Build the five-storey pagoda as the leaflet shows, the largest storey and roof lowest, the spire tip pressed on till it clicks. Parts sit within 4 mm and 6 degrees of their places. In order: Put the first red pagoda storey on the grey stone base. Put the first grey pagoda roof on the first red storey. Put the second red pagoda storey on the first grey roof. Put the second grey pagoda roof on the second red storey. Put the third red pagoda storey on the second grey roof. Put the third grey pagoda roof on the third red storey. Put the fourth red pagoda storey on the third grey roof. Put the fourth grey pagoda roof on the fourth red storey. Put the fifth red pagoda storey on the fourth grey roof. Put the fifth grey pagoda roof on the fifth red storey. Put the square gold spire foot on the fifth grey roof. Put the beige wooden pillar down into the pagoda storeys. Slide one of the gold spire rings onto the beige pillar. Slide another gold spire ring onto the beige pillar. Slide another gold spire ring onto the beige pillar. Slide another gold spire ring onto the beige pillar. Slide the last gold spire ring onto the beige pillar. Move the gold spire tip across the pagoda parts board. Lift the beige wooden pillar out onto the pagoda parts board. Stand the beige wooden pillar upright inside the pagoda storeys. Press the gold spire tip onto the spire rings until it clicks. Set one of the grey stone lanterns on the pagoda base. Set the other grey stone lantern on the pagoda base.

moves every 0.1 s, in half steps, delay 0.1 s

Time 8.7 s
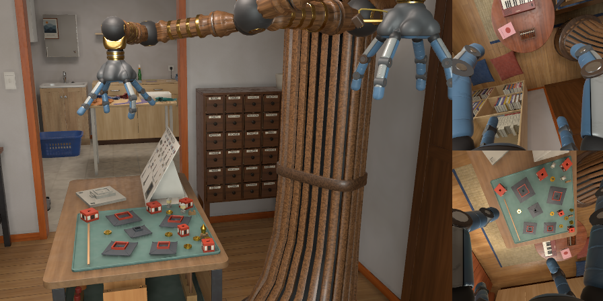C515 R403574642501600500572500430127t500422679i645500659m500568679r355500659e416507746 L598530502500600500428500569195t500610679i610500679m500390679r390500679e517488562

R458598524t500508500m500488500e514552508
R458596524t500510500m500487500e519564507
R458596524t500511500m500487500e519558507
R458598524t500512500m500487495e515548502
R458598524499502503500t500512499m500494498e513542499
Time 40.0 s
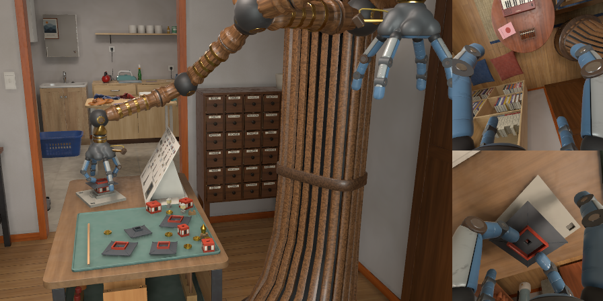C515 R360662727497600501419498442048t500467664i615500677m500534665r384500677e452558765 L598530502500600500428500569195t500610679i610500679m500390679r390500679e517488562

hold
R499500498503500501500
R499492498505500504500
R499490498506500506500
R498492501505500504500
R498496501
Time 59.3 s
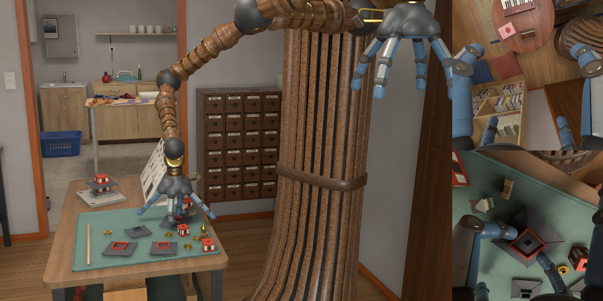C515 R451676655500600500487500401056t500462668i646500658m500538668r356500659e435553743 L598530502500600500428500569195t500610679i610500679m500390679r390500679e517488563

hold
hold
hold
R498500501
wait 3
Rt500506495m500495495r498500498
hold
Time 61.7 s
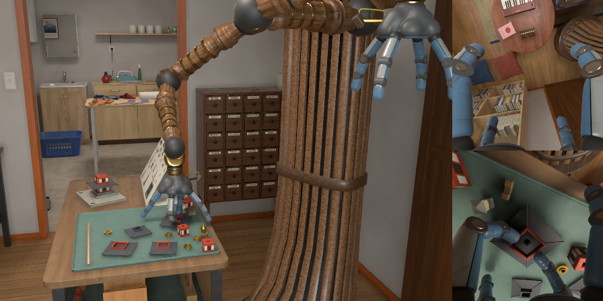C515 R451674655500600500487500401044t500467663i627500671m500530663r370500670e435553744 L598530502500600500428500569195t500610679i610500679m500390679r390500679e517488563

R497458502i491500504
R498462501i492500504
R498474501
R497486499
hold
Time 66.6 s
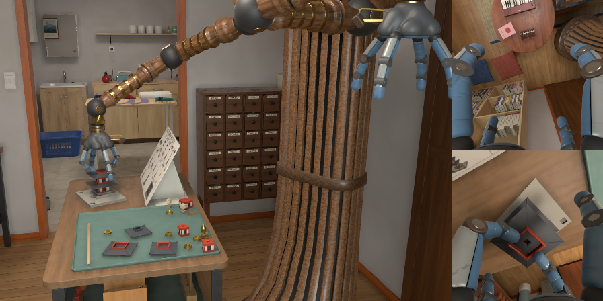C515 R360651727500600500419500442044t500467663i616500677m500530663r373500672e436528773 L598530502500600500428500569195t500610679i610500679m500390679r390500679e517488562

R496510500
R496506500
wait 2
Rt500503498m500496498r499500499
Rt500500501m500499500r499500500
Rt500499500m500501500r499500500
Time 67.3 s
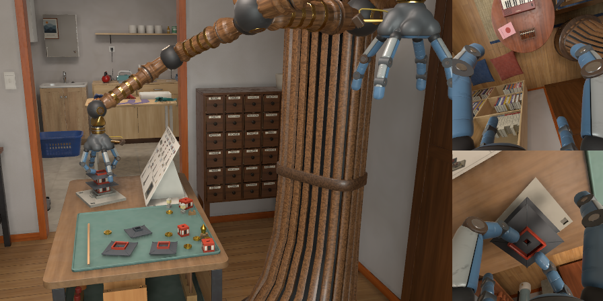C515 R360652727499600501419500442044t500467663i616500677m500530663r374500673e436529773 L598530502500600500428500569195t500610679i610500679m500390679r390500679e517488562

Rt500498502m500502500
R497506499t500495507m500503500
Rt500497504m500503500
hold
Ri504500498m500502501r497500498
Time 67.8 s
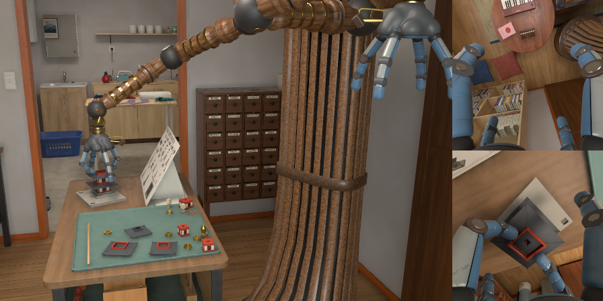C515 R360652727499600501419500442050t500463668i616500677m500533663r373500673e436529773 L598530502500600500428500569195t500610679i610500679m500390679r390500679e517488562

Rt500501498i513500494m500503503r491500494
Ri515500492r492500494
R497496499m500501501r492500494
R497482499
R505474492500504500500i506500496
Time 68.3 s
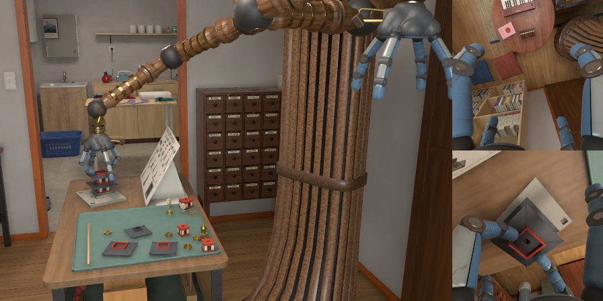C515 R360651727499600500419500442052t500464666i630500670m500536666r369500669e436529773 L598530502500600500428500569195t500610679i610500679m500390679r390500679e517488562

R517474478500510500500i510500493r495500496
R533480455498518501500i511500492r488500490e502482515
R548488434499524503500i509500493e502488511
R557490422501528502500i506500495r489500491e499496503
R562490414499532503500e498504497
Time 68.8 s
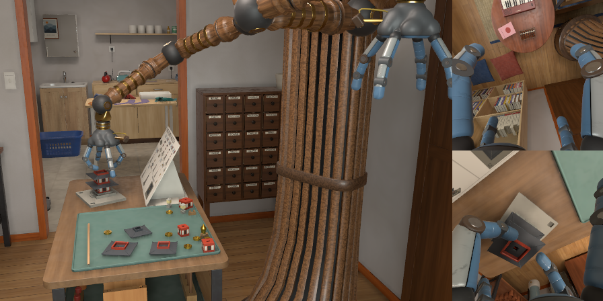C515 R369644715497600501411498455052t500464666i643500660m500536665r362500664e437524777 L598530502500600500428500569195t500610679i610500679m500390679r390500679e517488562

R563490413498534501500i502500498r492500493e499512491
R563492413498532501500r495500496e498518485
R562492414499532503500e494520480
R563492413499534503500i503500497e493524474
R565490415501534502500e493530469
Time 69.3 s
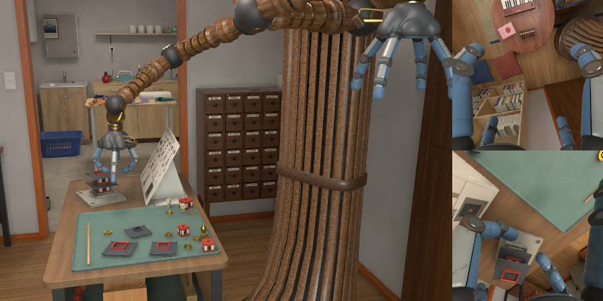C515 R387641691494600502401494486052t500464666i643500660m500536665r354500658e437528774 L598530502500600500428500569195t500610679i610500679m500390679r390500679e517488562

R566490414501532502500e491534463
R569494414499532503500e493538459
R572496419499534503500e500544458
R580502431499536503500e506550461
R590508444499536503500e514554465
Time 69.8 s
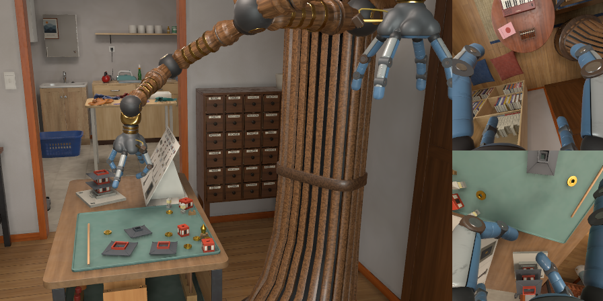C515 R407638668492600504402491519052t500464666i644500660m500536665r354500657e435538764 L598530502500600500428500569195t500610679i610500679m500390679r390500679e517488562

R596516466499536503500e527558479
R600526489499534503500e539558494
R597536515499530503500e548552512
R592542537501526502500e553542528
R583546554501522502500e556530540
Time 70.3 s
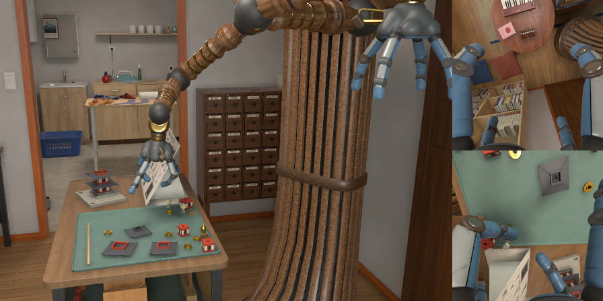C515 R434644665490599507414488549052t500464666i644500660m500536665r354500657e444553761 L598530502500600500428500569195t500610679i610500679m500390679r390500679e517488563

R576548561500518500500e556520548
R573546563500514500500e548508546
R571546564500514500500e519484538
R562544561500514500500e496470528
R545542557502512499500e488470519
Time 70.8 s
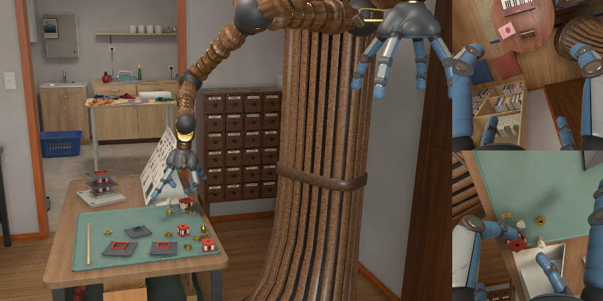C515 R455656682489599508423487562052t500464666i644500660m500536665r354500657e457556774 L598530502500600500428500569195t500610679i610500679m500390679r390500679e517488562

R525536551502510499500e498480520
R502530544
R492524533501504497500
R485516521
R486510511
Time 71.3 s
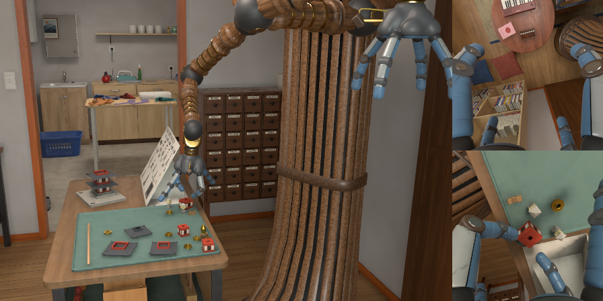C515 R459664693490599509428486568052t500464666i644500660m500536665r354500657e457550780 L598530502500600500428500569195t500610679i610500679m500390679r390500679e517488562

hold
hold
hold
hold
R497516499
R497530499498500501500
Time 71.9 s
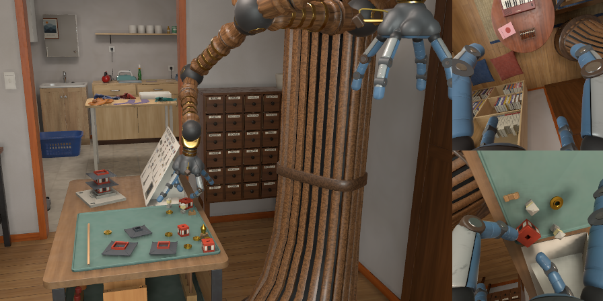C515 R458665694490599510428486568052t500464666i644500660m500536665r354500657e458550781 L598530502500600500428500569195t500610679i610500679m500390679r390500679e517488562

R497540502
R495542503e520524494
R495534503e527526497
R497522502e523520500
R497512502e514512500
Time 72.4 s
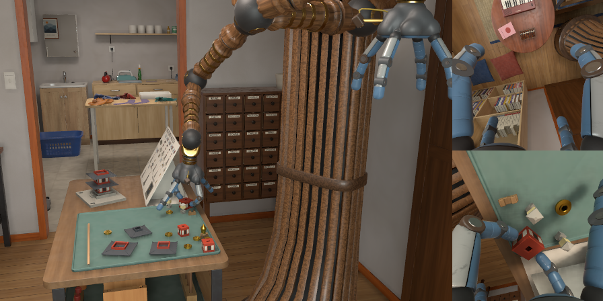C515 R457674695490599509428486568052t500464666i644500660m500536665r354500657e462555780 L598530502500600500428500569195t500610679i610500679m500390679r390500679e517488562

hold
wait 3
Rt500502497i502500498m500497497
Rt500505497m500495497
Rm500495498
Ri503500497m500495499
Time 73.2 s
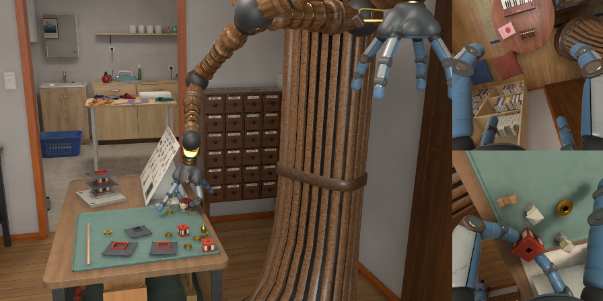C515 R457675695490599509428486568043t500469663i643500661m500532663r354500657e463556780 L598530502500600500428500569195t500610679i610500679m500390679r390500679e517488562

Rm500495500
Rt500501500m500495500
R497500499t500499500m500498499
R499488498t500502498i501500499m500494496r504500503e482488495
R501474497t500506495i497500503m500489492r507500506e465474493
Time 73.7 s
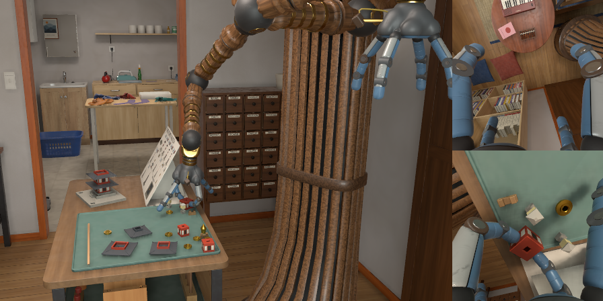C515 R457674695490599509428486568040t500468663i642500661m500528663r354500658e463556780 L598530502500600500428500569195t500610679i610500679m500390679r390500679e517488562

R502462496t500508495i493500505m500489493r508500506e473476498
R502458496t500509494i492500506m500488494r508500506e486482504
R502468496t500509495i492500506m500489495r508500506
R499480498i492500505r508500505
Rr508500505
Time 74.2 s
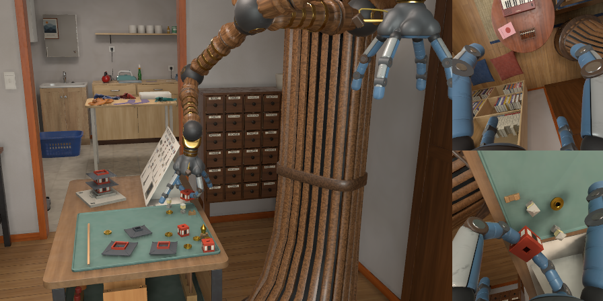C515 R459665694489599509428486568037t500469662i632500669m500526661r366500667e458550781 L598530502500600500428500569195t500610679i610500679m500390679r390500679e517488562

R497500499r508500505
Ri494500503r508500505
Ri493500504r509500505
R499502498i493500504r508500504
R505496490
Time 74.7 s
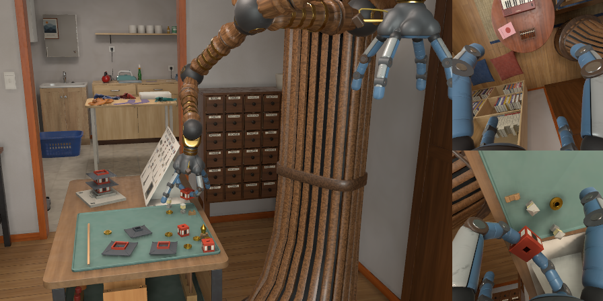C515 R459664694490599509428486568037t500469662i622500675m500526661r379500675e458549781 L598530502500600500428500569195t500610679i610500679m500390679r390500679e517488562

R511490479i497500501r504500502
R506486468
R493480462500502500500
R461476461502504499500t500509494i498500501
R432474460502504499500
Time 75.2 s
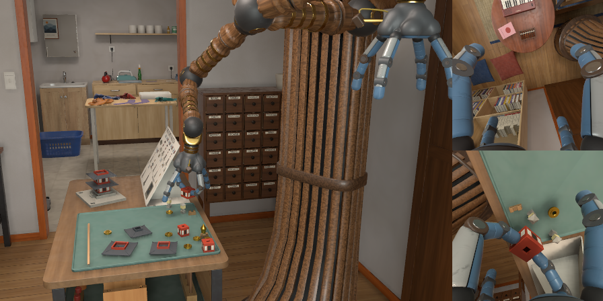C515 R459659686490599509428486568037t500469662i618500676m500526661r384500677e457552777 L598530502500600500428500569195t500610679i610500679m500390679r390500679e517488562

R413472460499506498500e466494469
R403472459497506499500e463490467
R400470457497506499500e463492464
R399470459499506498500e464492461
R396470466500506500500e463488464
